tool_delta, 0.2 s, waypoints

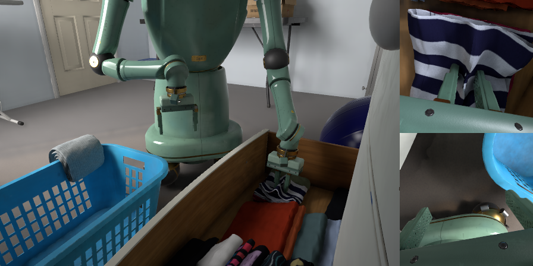R -81 361 894, 0 100 0, -97 0 -23, 110. L 282 557 813, -6 100 -8, -80 0 59, 23. Camera 741, 0 39 92, 100 1 0

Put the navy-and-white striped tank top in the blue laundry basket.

R500500500 L498501501500500500491
